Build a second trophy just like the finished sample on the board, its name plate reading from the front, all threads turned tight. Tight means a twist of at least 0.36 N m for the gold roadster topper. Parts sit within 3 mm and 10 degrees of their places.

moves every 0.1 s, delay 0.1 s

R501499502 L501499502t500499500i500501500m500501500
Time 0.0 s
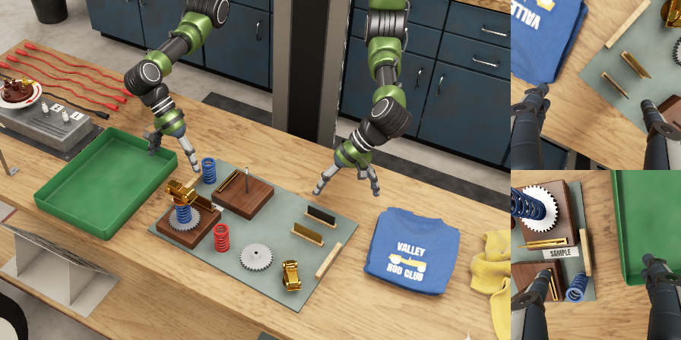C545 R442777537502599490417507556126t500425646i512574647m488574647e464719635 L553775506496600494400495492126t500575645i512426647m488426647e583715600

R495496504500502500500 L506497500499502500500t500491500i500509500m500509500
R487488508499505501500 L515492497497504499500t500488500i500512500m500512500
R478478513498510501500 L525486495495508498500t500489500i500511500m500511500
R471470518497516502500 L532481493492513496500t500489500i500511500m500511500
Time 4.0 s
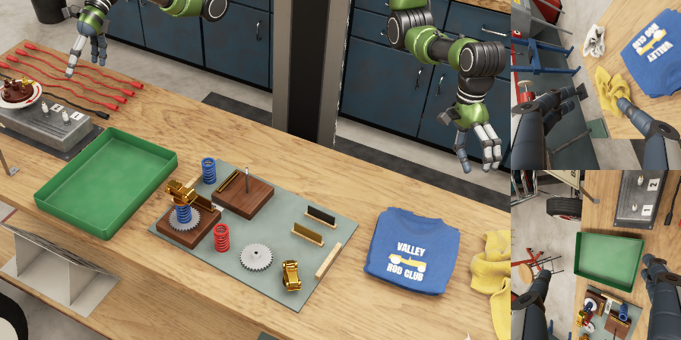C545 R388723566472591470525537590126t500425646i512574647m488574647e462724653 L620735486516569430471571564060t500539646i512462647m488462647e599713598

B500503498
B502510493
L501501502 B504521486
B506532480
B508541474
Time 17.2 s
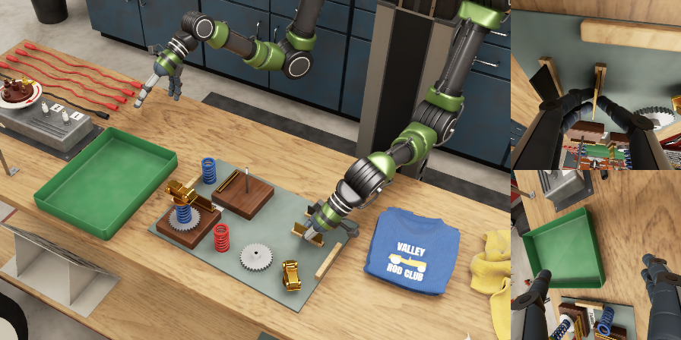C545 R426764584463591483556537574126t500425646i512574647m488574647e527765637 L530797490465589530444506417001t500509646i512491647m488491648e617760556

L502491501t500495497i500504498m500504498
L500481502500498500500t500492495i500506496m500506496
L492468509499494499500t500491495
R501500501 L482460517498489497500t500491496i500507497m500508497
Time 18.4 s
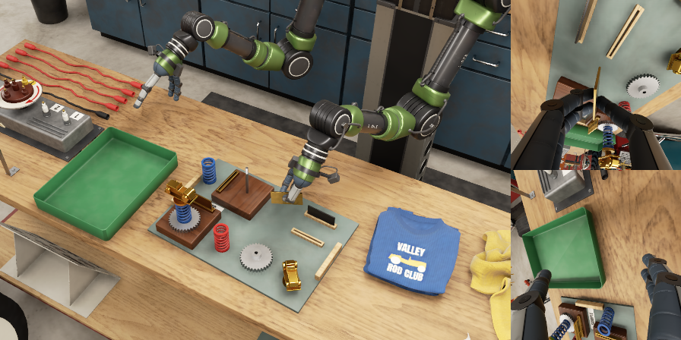C545 R426764584463591483556537574126t500425646i512574647m488574647e527765637 L515775503464593510483504402000t500508645i512492647m488492647e606758561

L471478527497475500500
L470480528497475500500
L470481528497475501500
L470483529497475502500
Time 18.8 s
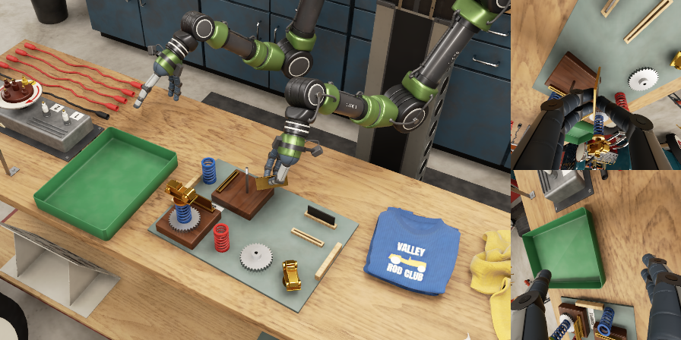C545 R426764584463591483556537574126t500425646i512574647m488574647e527765637 L505768511464593498510501400000t500508645i512492647m488492647e596754564

L469486529497475503500
L468488530497475504500
L468492530497475504500
L468497530497475505500
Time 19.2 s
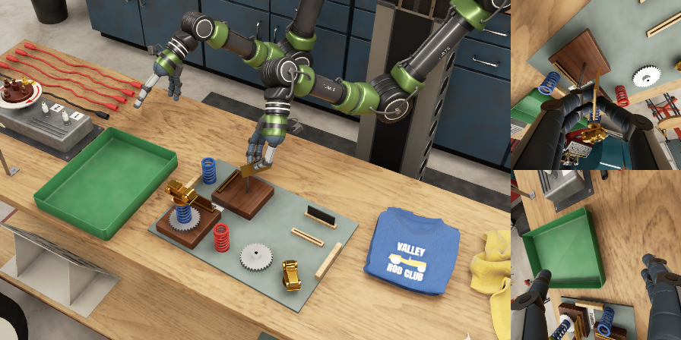C545 R426764584463591483556537574126t500425646i512574647m488574647e527765637 L494763520464592484539499408000t500508645i512492647m488492647e584747570

L469504530497475506500
L470512529497475507500
L474521526497476508500
L478530522497477508500
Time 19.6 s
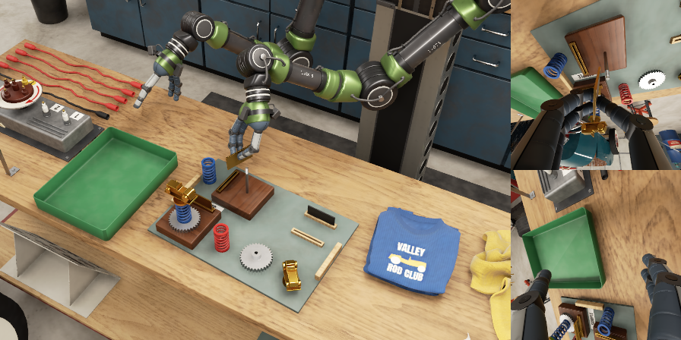C545 R426764584463591483556537574126t500425646i512574647m488574647e527765637 L485764528464589473559499420000t500508645i512492647m488492647e577742574

L484539517498479508500
L489545513498481508500
L494542509499486506500
L498534506499491505500
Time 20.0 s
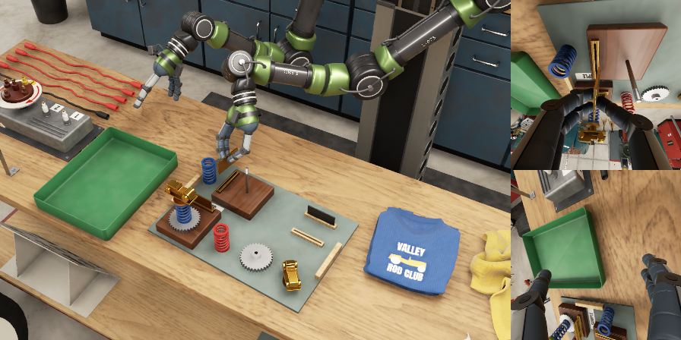C545 R426764584463591483556537574126t500425646i512574647m488574647e527765637 L478774533465586462577503436000t500508645i512492647m488492647e572737578

L501521503
hold
hold
hold
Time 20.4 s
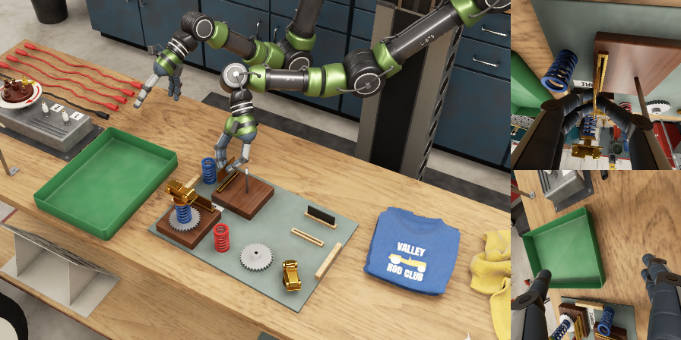C545 R426764584463591483556537574126t500425646i512574647m488574647e527765637 L477783535465584459581505442000t500508645i512492647m488492647e571736579

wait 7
L503499500
hold
hold
L504502500500501501500
L504504500501502502500
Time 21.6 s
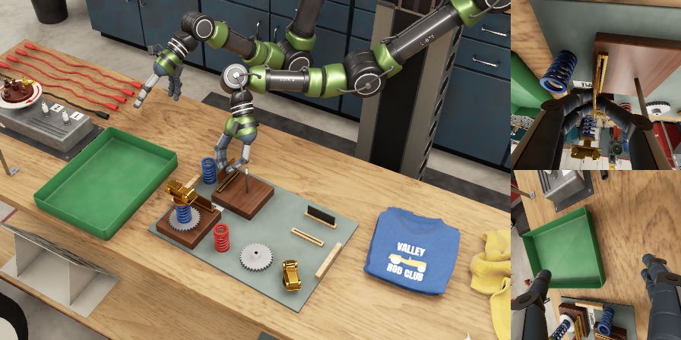C545 R426764584463591483556537574126t500425646i512574647m488574647e527765637 L477783534465584459581506442000t500508645i512492647m488492647e571736579

L505506500501503503500
L504506500501503504500
L504506500
L503506500
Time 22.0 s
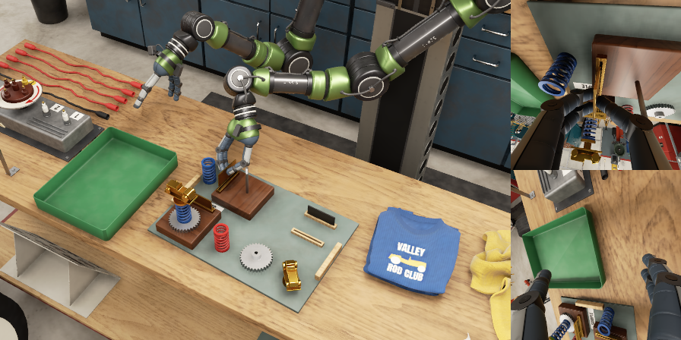C545 R426764584463591483556537574126t500425646i512574647m488574647e527765637 L478785534461583461579509440000t500508645i512492647m488492647e573739578

L503504500
L503503500
L504502500
L505501499
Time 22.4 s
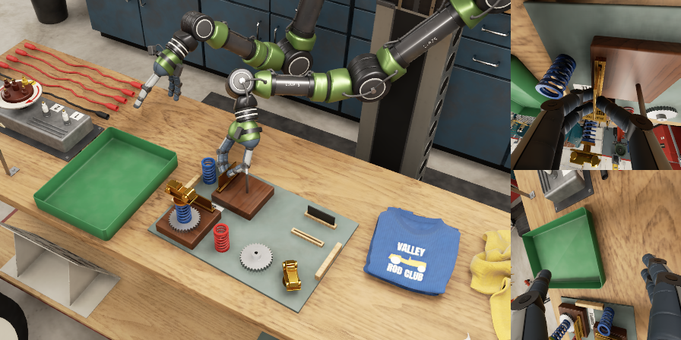C545 R426764584463591483556537574126t500425646i512574647m488574647e527765637 L478787534460583461579510439000t500508645i512492647m488492647e574740578

hold
L505500499
L504501500
L503502502
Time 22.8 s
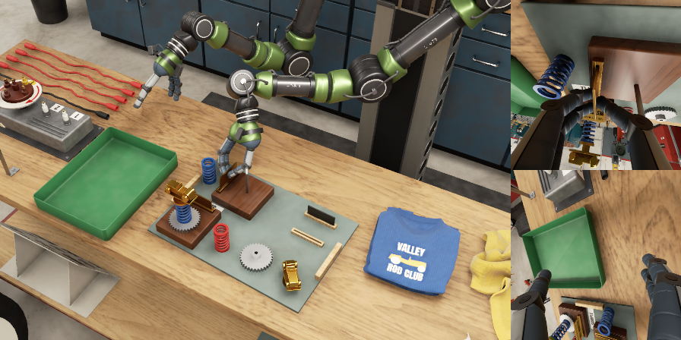C545 R426764584463591483556537574126t500425646i512574647m488574647e527765637 L478787534460583461579510439000t500508645i512492647m488493647e575740578

L502502504
L502502505501501499500
L502501504503501498500
L502501502505500497500
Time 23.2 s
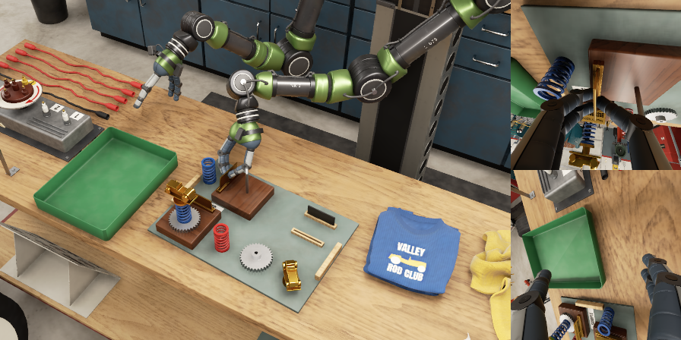C545 R426764584463591483556537574126t500425646i512574647m488574647e527765637 L478788535460583462579510439000t500508645i512492647m488493647e575740578

L502502500506500496500
L502503499506500496500
L502503498505500497500
L502503498504500498500
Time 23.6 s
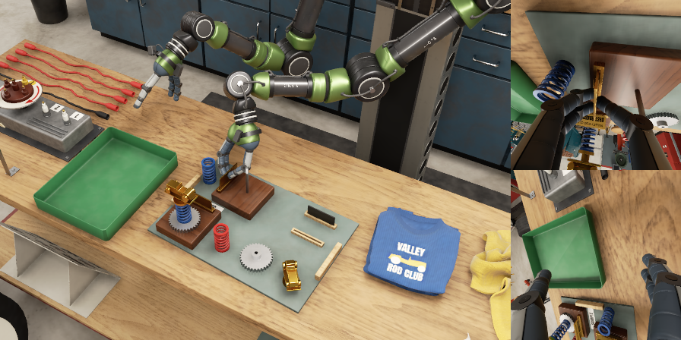C545 R426764583463591483556537574126t500425646i512574647m488574647e527765637 L478789535464587467579510440000t500508645i512492647m488493647e573738577

hold
L502501500501500499500
hold
hold
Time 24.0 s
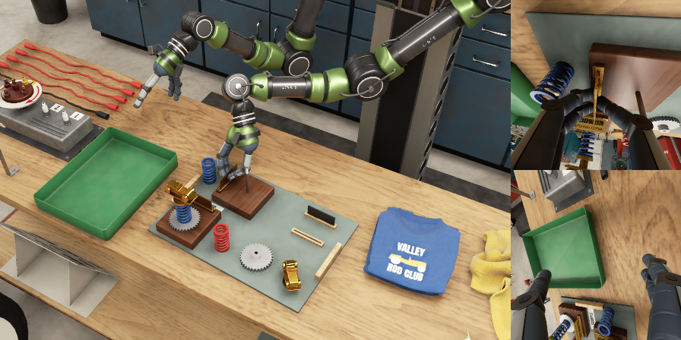C545 R426764584463591483556537574126t500425646i512574647m488574647e527765637 L478789534465588469579510440000t500508645i512492647m488493647e572737576

hold
hold
Rt500508500i500492500m500492500 L503499500t500496499i500503499m500504498
Rt500512500i500488500m500488500 Lt500499500i500501500m500501500
Rt500511500i500489500m500489500 Lt500501500i500498500m500498500
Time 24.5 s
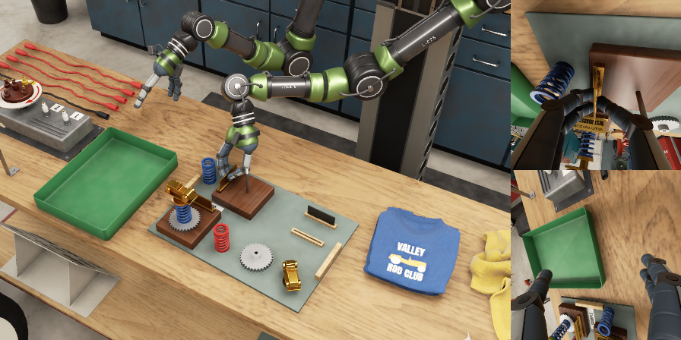C545 R426764584463591483556537574123t500429646i512569647m488569647e527765637 L478789534465588469579510440000t500508646i512492647m488492647e572736576

Rt500510499i500490499m500490499 Lt500503500i500497500m500497500
Rt500502500i500499500m500499500 Lt500504499i500496499m500496499
Rt500511501i500492501m500492501 Lt500507500i500493500m500493500
Rt500502500i500499500m500499500 Lt500506500i500495500m500494500
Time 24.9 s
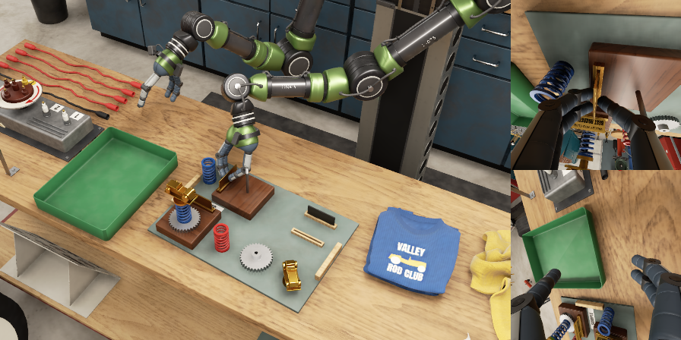C545 R426764584463591483556537574103t500439646i512560647m488560647e527765637 L478789534465588469579510440006t500512645i512489647m488489647e572736576

Rt500511501i500491501m500491501 Li500496500
Rt500499499i500500499m500500499
Rt500507500i500496500m500496500
Rt500496499i500502499m500502499
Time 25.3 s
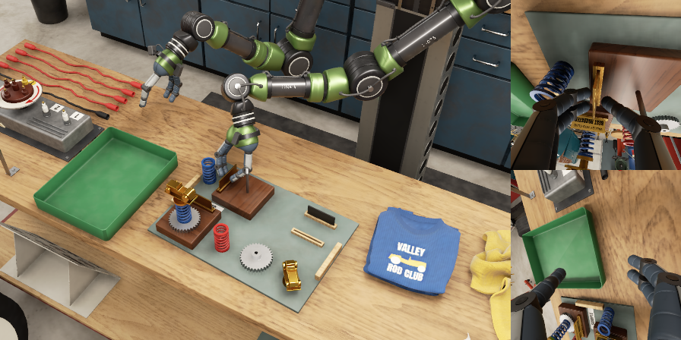C545 R426764584463591483556537574091t500446646i512554647m488554647e527765637 L478789534465588469579510440015t500517646i512484647m488484647e572736576

hold
L503495503
L505486508
L507476512
L508469516
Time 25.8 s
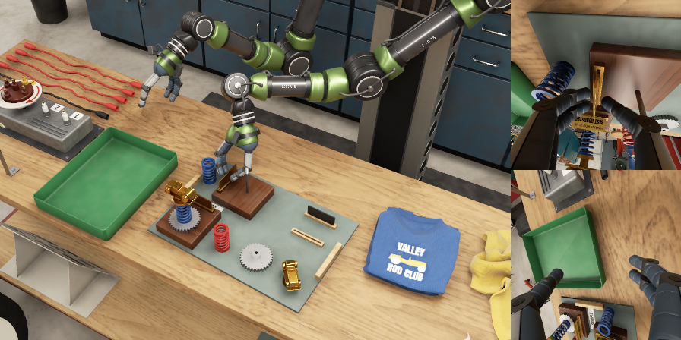C545 R426764584463591483556537574095t500443646i512555647m488555647e527765637 L478788535465589469579510440016t500517646i512484647m488484647e572737576

L507466514500499503500
L504467510499498507500
L501468502500496513500
L499469494500493518500
